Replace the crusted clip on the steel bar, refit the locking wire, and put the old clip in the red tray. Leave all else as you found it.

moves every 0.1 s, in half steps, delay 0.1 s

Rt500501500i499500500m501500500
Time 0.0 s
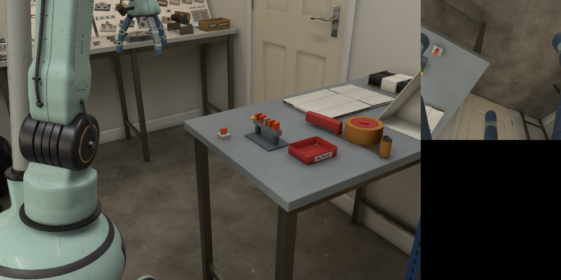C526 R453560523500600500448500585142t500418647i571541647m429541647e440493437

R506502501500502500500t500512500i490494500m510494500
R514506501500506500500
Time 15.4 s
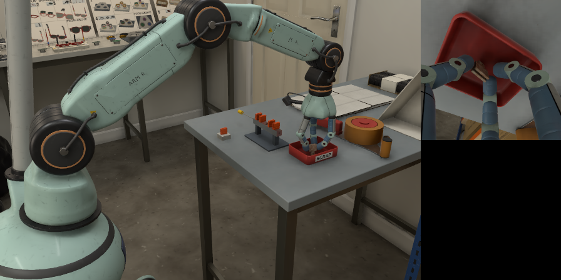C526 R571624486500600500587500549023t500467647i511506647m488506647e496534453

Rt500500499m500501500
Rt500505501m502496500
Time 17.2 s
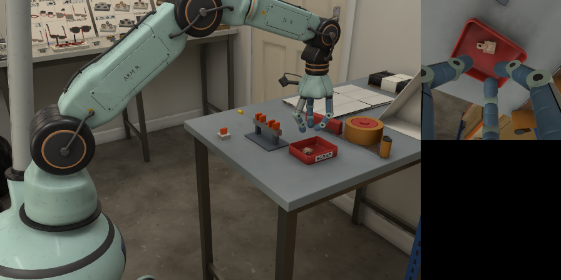C526 R567610489500600500587500549023t500468647i512506647m488507647e491528452

R407490548
R404496550
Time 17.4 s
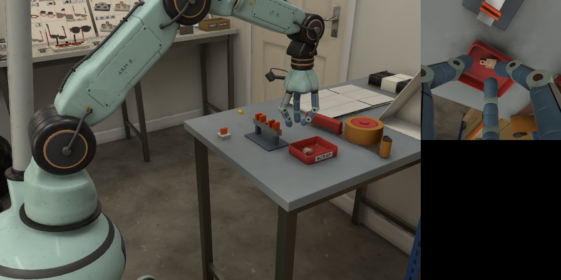C526 R557608494500600500587500549023t500468647i512506647m488507647e486522453

R404500550
R404500550
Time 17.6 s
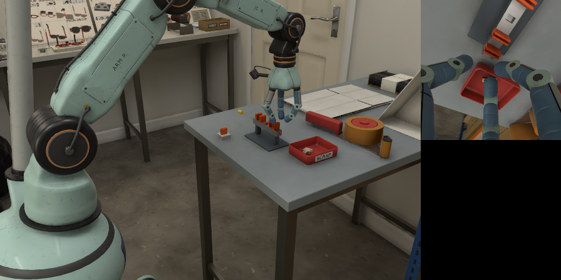C526 R546608499500600500587500549023t500468647i512506647m488507647e479517454

R404500550
R404500550
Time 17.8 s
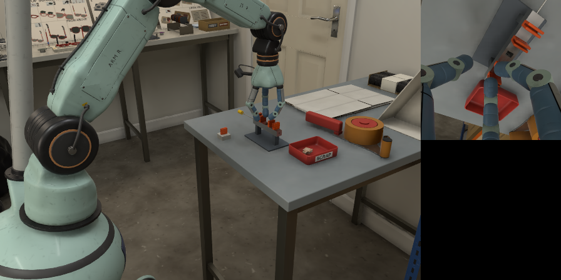C526 R536608505501600500587500549023t500468647i512506647m488507647e474513455

R403500548
R406506549
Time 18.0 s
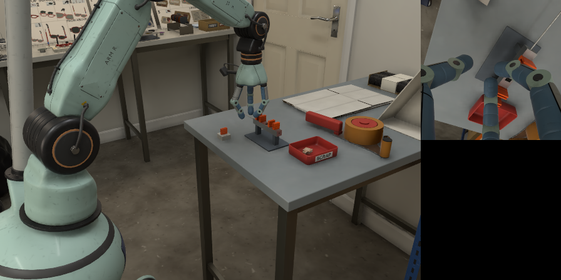C526 R525608510501600500587500549023t500468647i512506647m488507647e469510455

R422526541
R442542531
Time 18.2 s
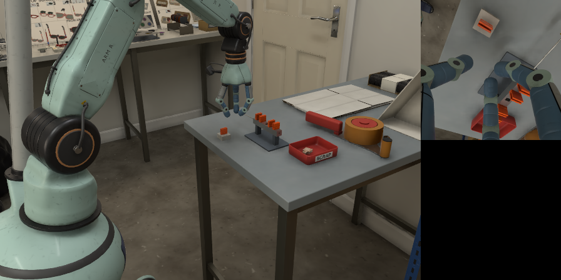C526 R515609516501600500587500549023t500468647i512506647m488507647e465508456

R467542518
R485534507
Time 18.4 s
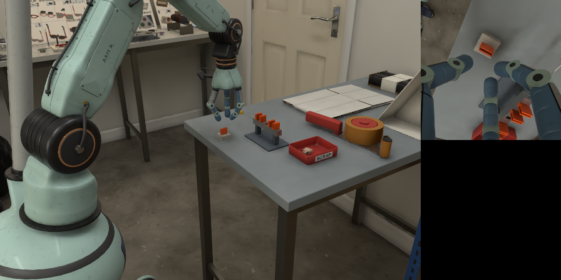C526 R509614518500600499587500549023t500468647i512506647m488507647e463508458

R496520500
hold
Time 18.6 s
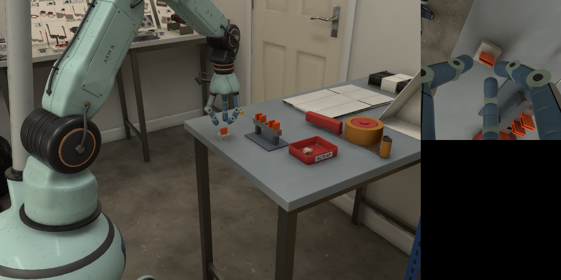C526 R508617519500600499587500549023t500468647i512506647m488507647e464509460

hold
R503508501
R503518501
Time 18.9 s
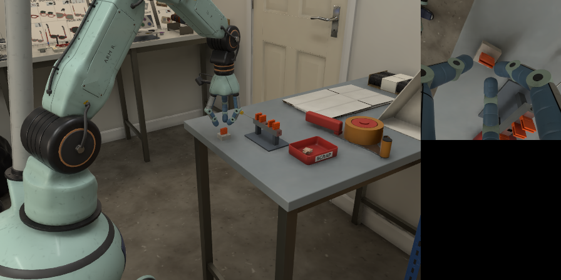C526 R508618519500600500587500549023t500468647i512506647m488507647e464509460

R503526501
R503528501
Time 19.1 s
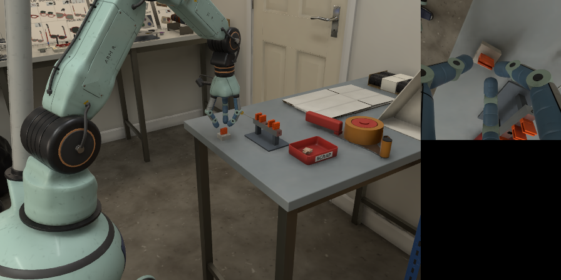C526 R509620519500600500587500549023t500468647i512506647m488507647e465510461

R500524500
R500518500
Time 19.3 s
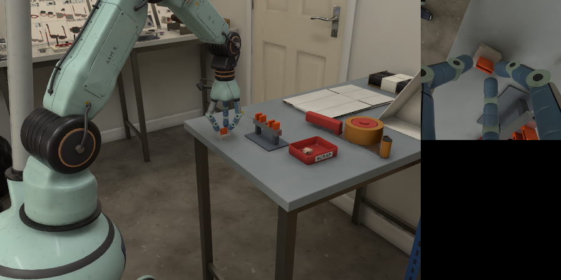C526 R509623519500600500587500549023t500468647i512506647m488507647e466511462

R500510500
hold
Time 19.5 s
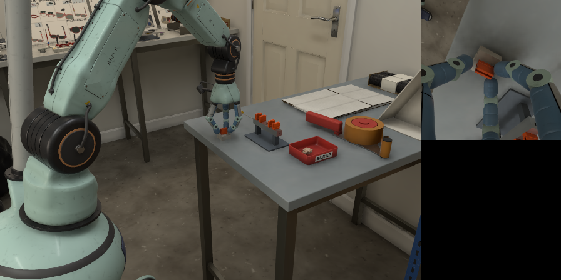C526 R509625519500600500587500549023t500468647i512506647m488507647e466512462

hold
Rt500506500i497499500m503498500
hold
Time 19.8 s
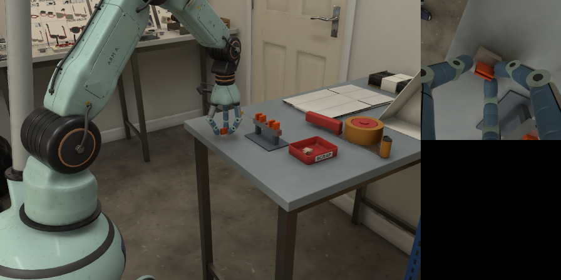C526 R509625519500600500587500549023t500468647i512506647m488507647e466512463

hold
hold
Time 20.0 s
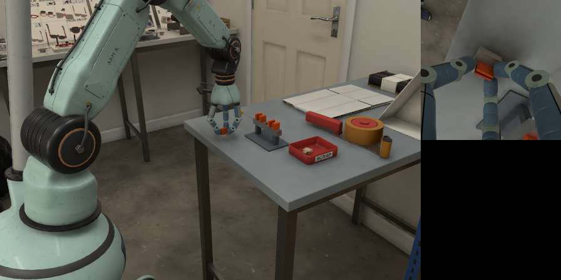C526 R509625519500600500587500549018t500472647i510506647m490506647e466512463

Rt500502500i497498499m503499499
Rt500503499i496497498m504498498
Ri495497497m505497497
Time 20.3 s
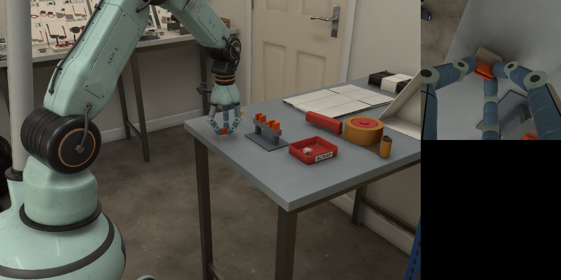C526 R509625519500600500587500549017t500473647i510506647m490506647e466512463

Rt500504498i495496497m506497497
Ri494496496m506497497
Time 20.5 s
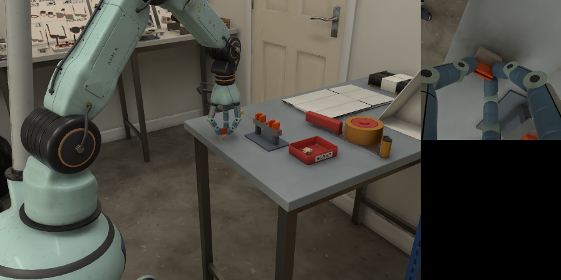C526 R509625519500600500587500549016t500473647i509505647m491505647e466512463

Rt500505498
hold
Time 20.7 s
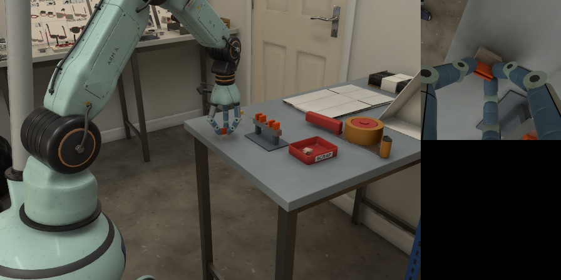C526 R509625519500600500587500549015t500473646i509505647m491505647e466512463

hold
R500490500
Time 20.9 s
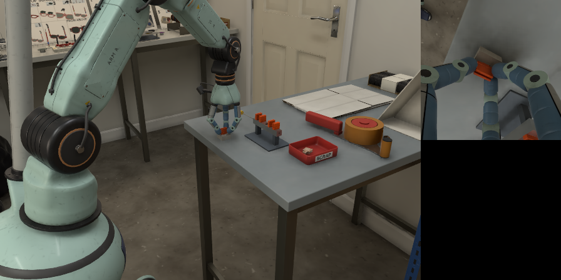C526 R509625519500600500587500549015t500473646i509505646m491505647e466512463

R500480500
R500466500
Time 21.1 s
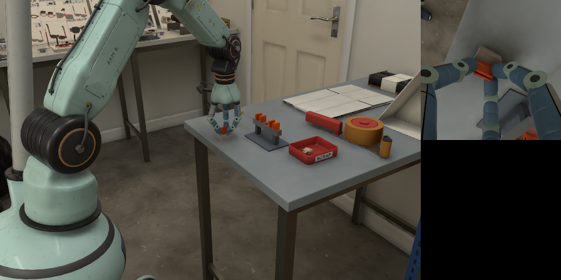C526 R509624519500600500587500549015t500473646i509505646m491505647e466512462

R500452500
R503434501
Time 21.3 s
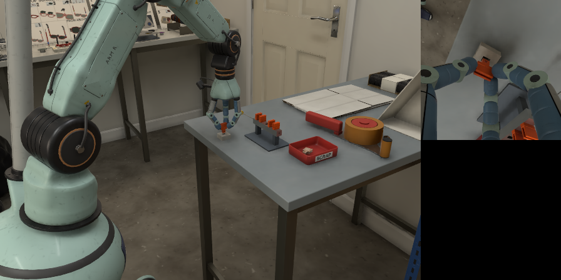C526 R509620519500600500587500549015t500473646i509505646m491505647e465511461

R509420499
R531426493
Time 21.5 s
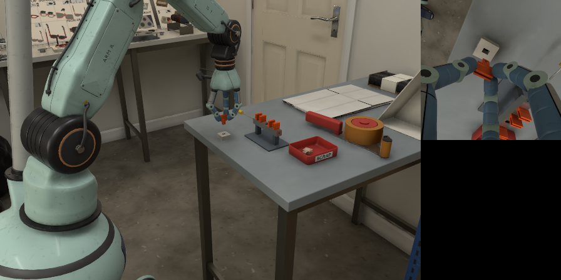C526 R509612519500600500587500549015t500473646i509505646m491505647e463508459

R555442487
R581464483
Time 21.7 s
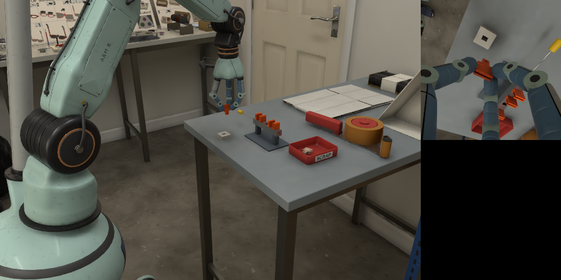C526 R514604518500600500587500549015t500473646i509505646m491505647e462507457

R593486480
R597496478
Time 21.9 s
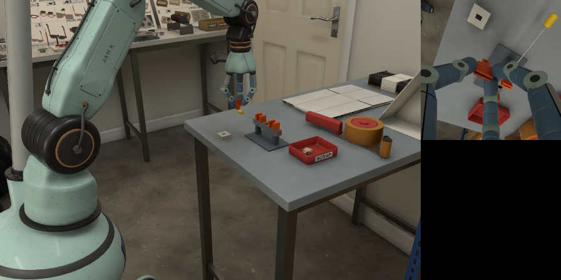C526 R523600516500600500587500549015t500473646i509505646m491505647e465508456

R591502479
R568512484
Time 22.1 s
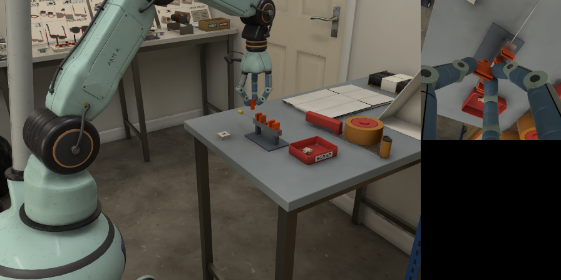C526 R533600513499600500587501549015t500473646i509505646m491505647e471512457

R545522489
R520530495
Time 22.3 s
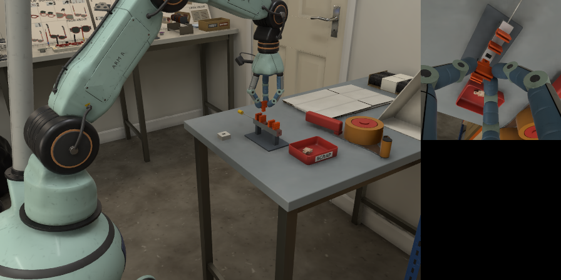C526 R540602512499600500587501549015t500473646i509505646m491505647e475516458

R508536497
R503534501
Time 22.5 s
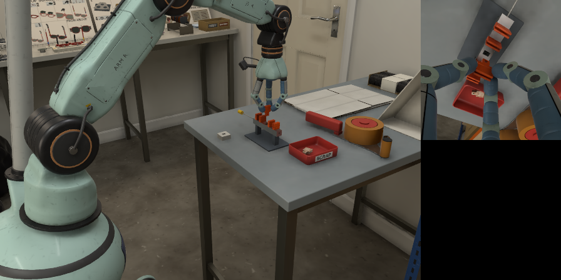C526 R542606511499600500587501549015t500473646i509505646m491505647e477518459

R500528500
R498516501
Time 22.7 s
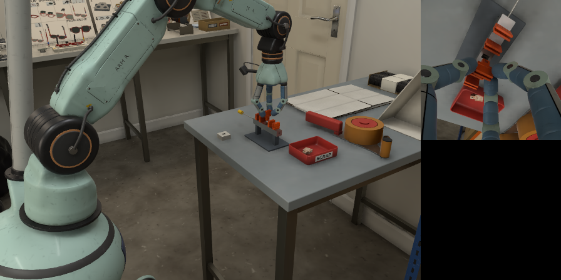C526 R542609511500600500587500549015t500473646i509505646m491505647e478519460

hold
hold
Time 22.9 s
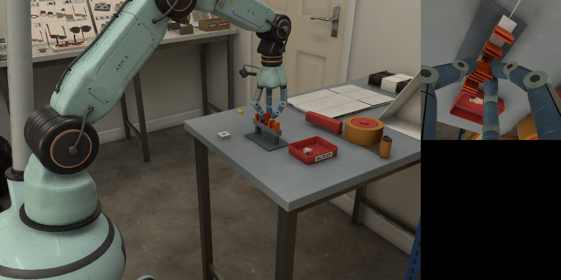C526 R542610511500600500587500549015t500473646i509505646m491505647e478519460

hold
R500500500499500498500
R498504501496500498500
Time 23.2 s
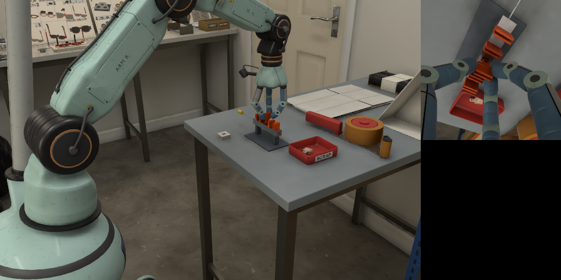C526 R542610511500600500587500549015t500473646i509505646m491505647e478519460

R498506501496500498500
R500510500
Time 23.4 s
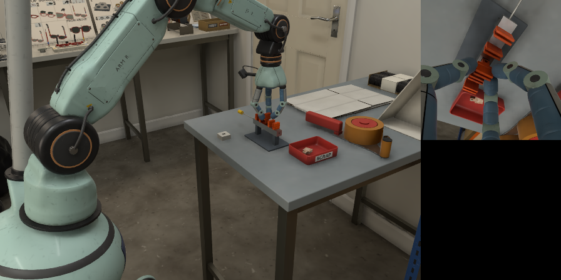C526 R542611512501600498587500549015t500473646i509505646m491505647e478519460

R500510500
R500510500
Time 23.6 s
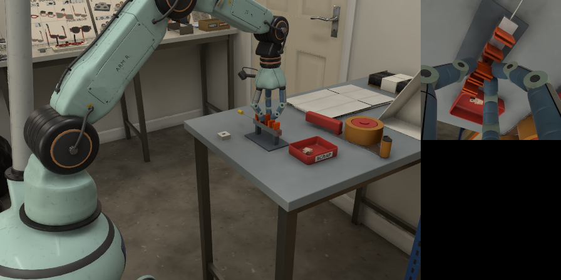C526 R542612512501600498587500549015t500473646i509505646m491505647e478520461

R500510500
R500512500
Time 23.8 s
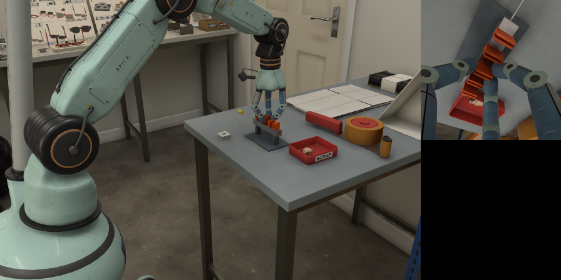C526 R542613512501600498587500549015t500473646i509505646m491505647e478520461

R500508500
R500504500
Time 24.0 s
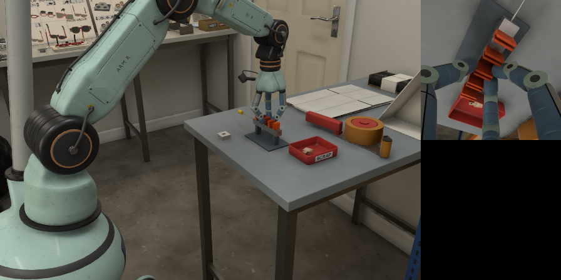C526 R542614512501600498587500549015t500473646i509505646m491505647e479520461

hold
hold
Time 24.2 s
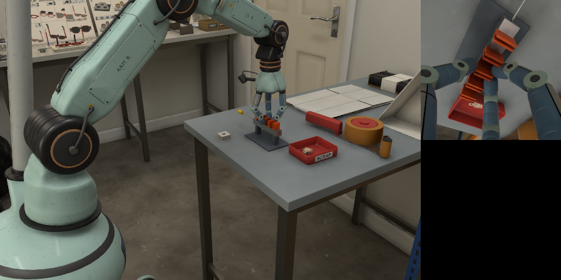C526 R542615512501600498587500549015t500474646i509505646m491505647e479520461

Rt500487500i506503500m497502500
Rt500482499i509505499m496502500
Rt500483498m494503500
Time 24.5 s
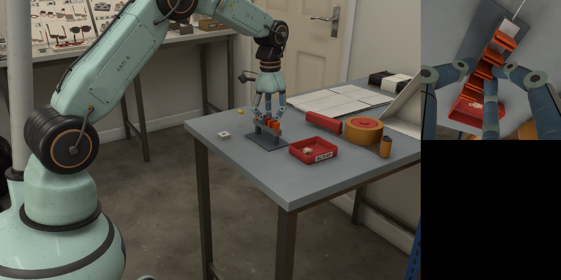C526 R542615512501600498587500549017t500472646i509505646m491505647e479520461

Rt500496500i503502500m497502500
Rt500506501i498499501m501500500
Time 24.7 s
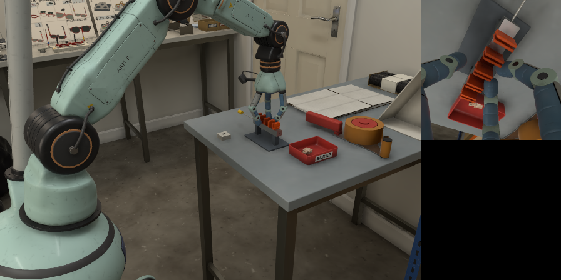C526 R542615512501600498587500549033t500458645i515508645m488507647e479520461

Rt500509501i496498501m502499500
hold
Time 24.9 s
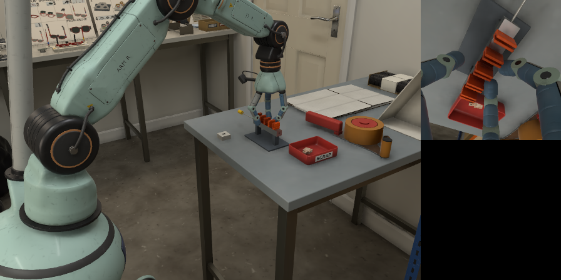C526 R542615512501600498587500549033t500459646i516509646m487508647e479520461

Rt500503500
hold
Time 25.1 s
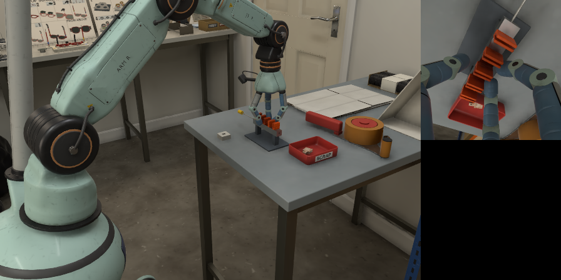C526 R542615512501600498587500549027t500465646i513508646m488507647e479520461

hold
R503500501t500504500i514508500m485509500
R504498502
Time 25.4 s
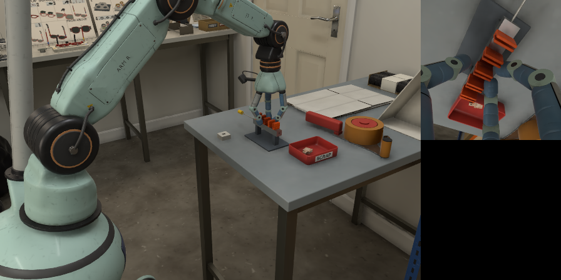C526 R542615512501600498587500549025t500466646i513507646m489507646e479520461

R504490502
R501482502
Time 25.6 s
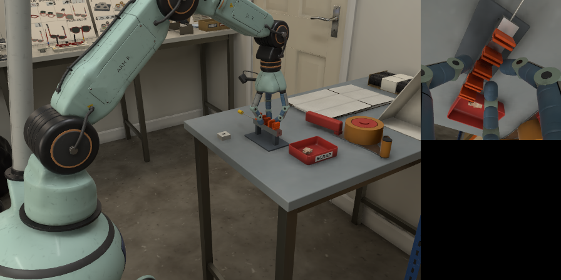C526 R542614512501600498587500549037t500468646i521512646m480512647e479521461

R501472502500494500500
R497466507500486500500
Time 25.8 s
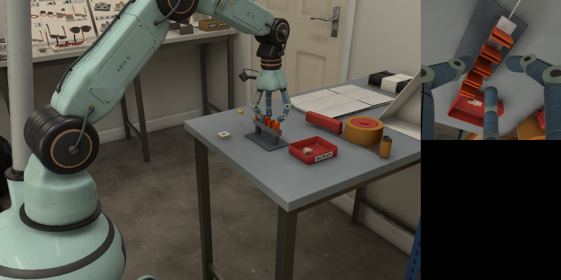C526 R542613512501600498587500549044t500469646i526515646m474515647e479520461

R482472525500480500500
R467484546501474502500
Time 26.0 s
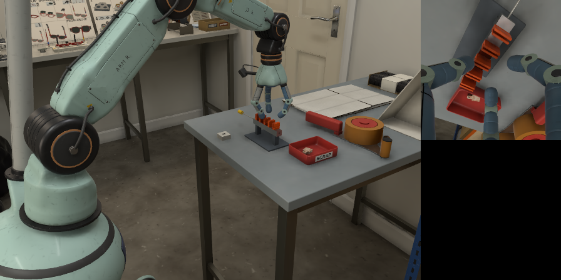C526 R542609512501600498585500553045t500469646i526515646m474516647e478519461

R456494565501468502500
R448498576501464502500
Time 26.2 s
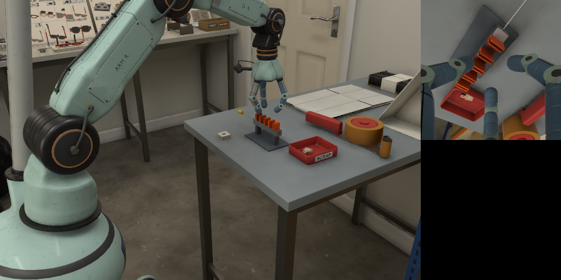C526 R539607517501600498579500561045t500469646i526515646m474516647e476519462

R444500581501464502500
R444504577501464502500
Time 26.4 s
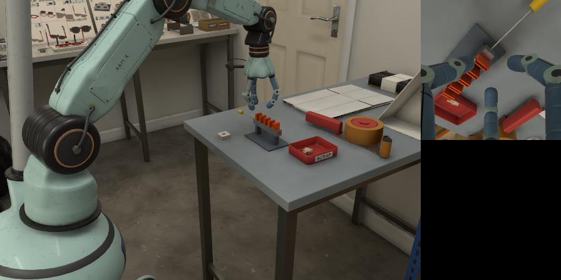C526 R533606525501600499570500571045t500469646i526515646m474516647e475520466

R456520562501470502500
R469534545503478501500
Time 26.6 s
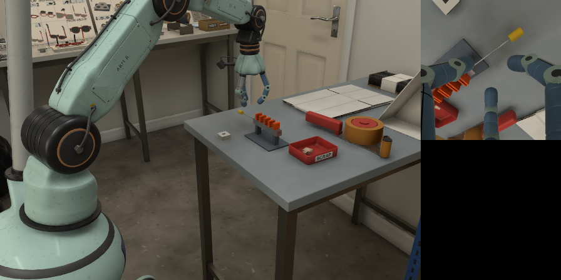C526 R527607534501600499560500580045t500469646i527515646m474516647e473522470

R482538525503488501500
R494530509
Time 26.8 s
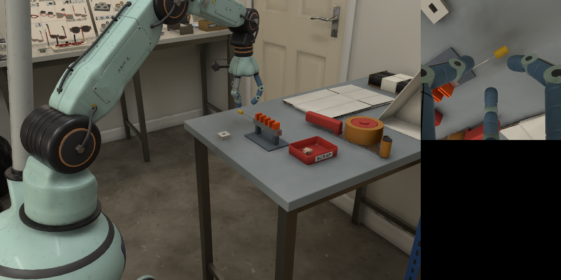C526 R523610539501600500552500585045t500469646i527515646m474516647e472525473

R499518503
R500506500
